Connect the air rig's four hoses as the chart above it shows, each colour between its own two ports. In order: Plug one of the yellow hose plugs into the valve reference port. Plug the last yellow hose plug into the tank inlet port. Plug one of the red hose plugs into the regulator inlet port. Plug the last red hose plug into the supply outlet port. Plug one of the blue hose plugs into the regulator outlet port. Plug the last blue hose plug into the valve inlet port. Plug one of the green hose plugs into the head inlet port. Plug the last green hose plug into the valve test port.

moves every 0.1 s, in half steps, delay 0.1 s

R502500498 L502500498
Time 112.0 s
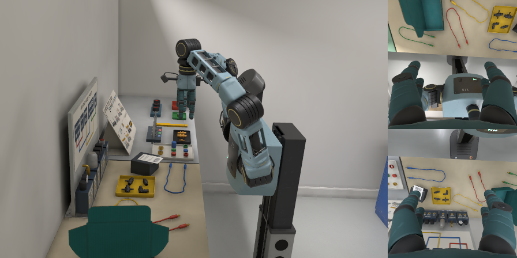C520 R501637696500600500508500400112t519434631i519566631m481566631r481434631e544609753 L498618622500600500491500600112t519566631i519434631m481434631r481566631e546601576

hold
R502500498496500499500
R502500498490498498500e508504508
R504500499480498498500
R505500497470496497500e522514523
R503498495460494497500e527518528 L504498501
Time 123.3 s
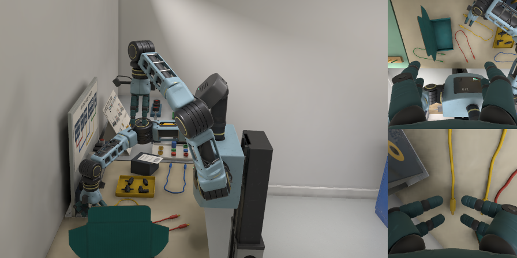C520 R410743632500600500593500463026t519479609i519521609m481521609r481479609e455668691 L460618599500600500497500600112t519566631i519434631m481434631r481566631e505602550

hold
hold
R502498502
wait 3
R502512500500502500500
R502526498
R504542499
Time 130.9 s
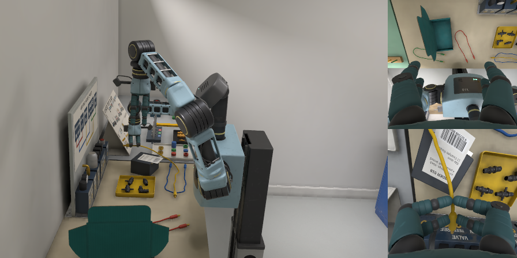C520 R437719759501600499517499402000t519493609i519508609m481512608r481489607e511665755 L460618599500600500497500600112t519566631i519434631m481434631r481566631e506601550

R444600504502512502500
R454578502
R462558498502506500500
R474534498
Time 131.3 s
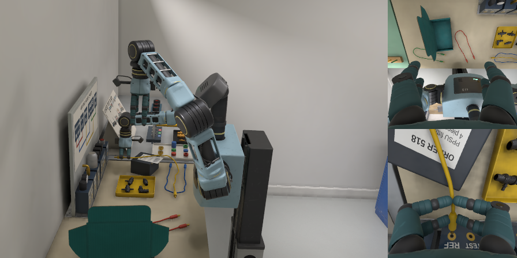C520 R425739761500600499509499400000t519493609i519508609m481512608r481489607e500672751 L460618599500600500497500600112t519566631i519434631m481434631r481566631e506601550

hold
R494508499
hold
hold
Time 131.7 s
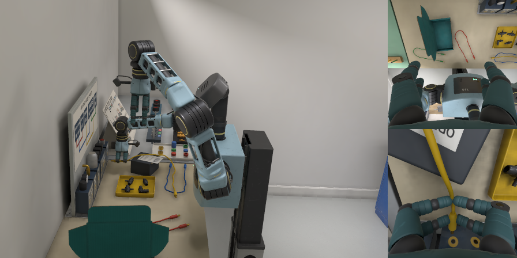C520 R421743761501600500507500400000t519493608i519508609m481512608r481489607e496675749 L460618599500600500497500600112t519566631i519434631m481434631r481566631e506601550

hold
R491500496
R479500493
R469500491
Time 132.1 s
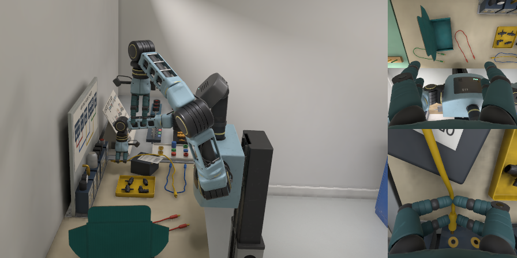C520 R421743761501600500507500400000t519493608i519508609m481512608r481489607e495675749 L461618599500600500497500600112t519566631i519434631m481434631r481566631e506601550

R465500492
R471498494
R479498495
R484498497
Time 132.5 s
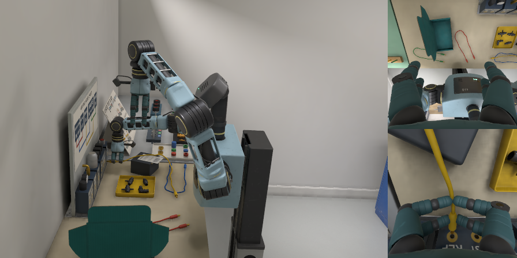C520 R415743760501600500507500400000t519493608i519508609m481512608r481489607e490677746 L460618599500600500497500600112t519566631i519434631m481434631r481566631e506601550

R484498499502500502500
R482498498
R482498498
hold
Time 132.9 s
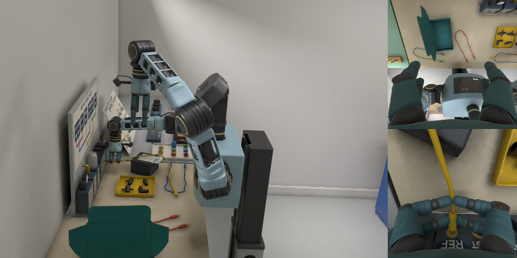C520 R413743760500600500507500400000t519493608i519508609m481512608r481489607e487677744 L461618599500600500497500600112t519566631i519434631m481434631r481566631e506601550

hold
hold
hold
hold
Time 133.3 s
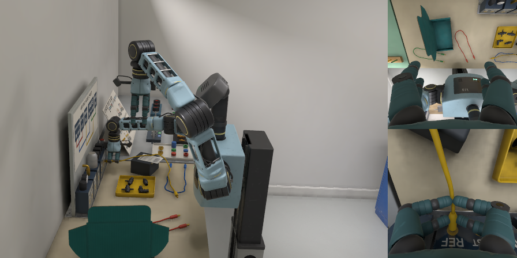C520 R411743760500600500507501400000t519493608i519508609m481512608r481489607e485678743 L461618599500600500497500600112t519566631i519434631m481434631r481566631e505601550

R493500496
R486500497
R480498496
R476498497
R472500496
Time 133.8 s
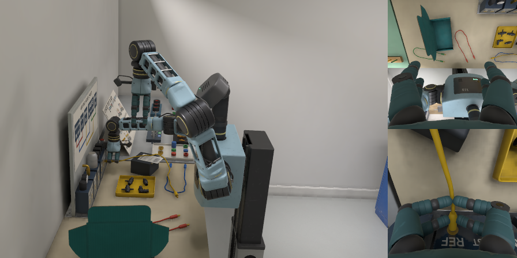C520 R411743760500600500507500400000t519493608i519508609m481512608r481489607e484678742 L461618599500600500497500600112t519566631i519434631m481434631r481566631e505601550

R470500496
R476500497
R478500497
R490500498e498492500
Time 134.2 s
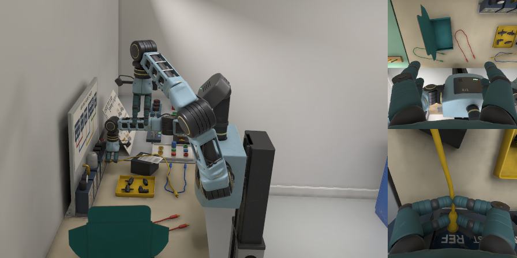C520 R409743760499600501507501400000t519493608i519508609m481512608r481490607e482678740 L462618599499600500497500600112t519566631i519434631m481434631r481566631e505601550

R500500498e512492511
R505500497e512492513
R505500497
hold
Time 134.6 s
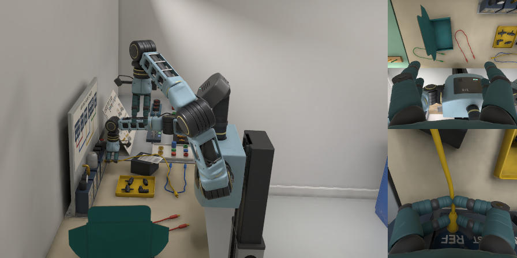C520 R410743760499600501508501400000t519493608i519508609m481512608r481490607e483677742 L461618599500600500497500600112t519566631i519434631m481434631r481566631e505601550

R503500497
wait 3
R505500497
hold
hold
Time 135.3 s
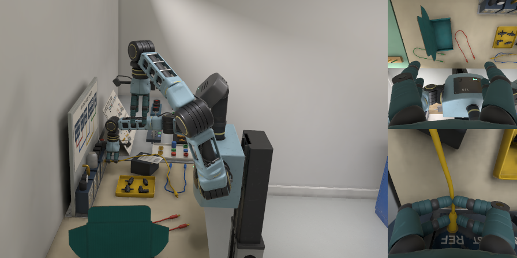C520 R410743760499600500507501400000t519493608i519508609m481512608r481490607e484677742 L460618599500600500497500600112t519566631i519434631m481434631r481566631e506601550

hold
Rt500517483r500522477
Rt500511488i500482481m500481482r500517484
Rt500499496i500496494m500494494r500504496
Rt500490500i500508500m500505500r500493501
Rt500489502i500511502m500506501r500492502
